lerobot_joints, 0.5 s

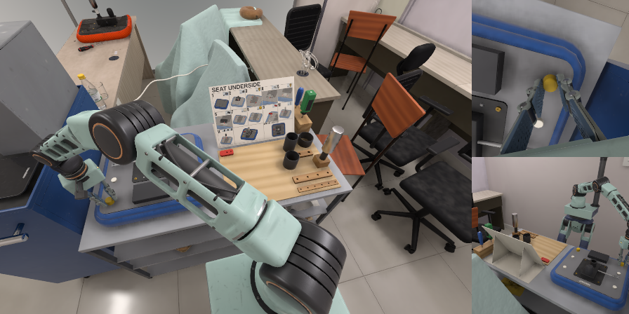R joints -42 66 20 59 -22 58 32, 435 508 94, 0 0 -100, -51 86 0, 25. Torso joints 391. Base. Camera -7 117 771, 61 -14 -78, -23 -97 0
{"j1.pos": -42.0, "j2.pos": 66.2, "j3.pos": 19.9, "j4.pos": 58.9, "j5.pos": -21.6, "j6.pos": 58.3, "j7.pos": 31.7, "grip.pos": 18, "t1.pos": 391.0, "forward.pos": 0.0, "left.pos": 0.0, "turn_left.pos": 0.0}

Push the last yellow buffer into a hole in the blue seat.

{"j1.pos": -42.4, "j2.pos": 68.5, "j3.pos": 19.5, "j4.pos": 57.0, "j5.pos": -21.8, "j6.pos": 57.8, "j7.pos": 31.4, "grip.pos": 12, "t1.pos": 390.3, "forward.pos": 0.1, "left.pos": 0.1, "turn_left.pos": 0.0}
